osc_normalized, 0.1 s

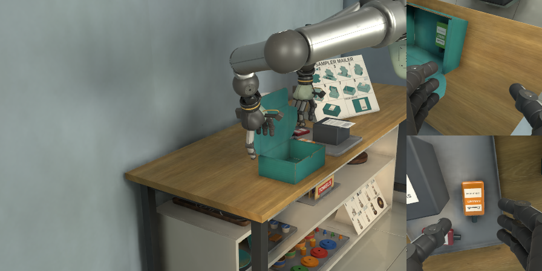R 566 -207 861, -1 0 -100, 14 99 0, 59, tips 0 -39 145, 23 38 146, 0 38 146, -23 37 146. L 466 278 926, 8 -41 -91, -17 89 -42, 92, tips 0 56 145, 23 -54 147, 0 -54 147, -23 -55 147. Base. Camera -379 1564 1473, 61 -73 -32, -78 -63 -4

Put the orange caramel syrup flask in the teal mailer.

[0.018, -0.002, -0.055, 0.000, 0.000, 0.000, 0.05, 0.000, 0.000, 0.000, 0.000, 0.000, 0.000, 0.000, 0.000, 0.000, 0.000, 0.000, 0.000, 0.000, 0.000, 0.000, 0.000, 0.000, 0.000, -0.46, 0.000, 0.000, 0.000, 0.000, 0.000, 0.000, 0.000, 0.000, 0.000, 0.000, 0.000, 0.000, 0.000, 0.000, 0.000]
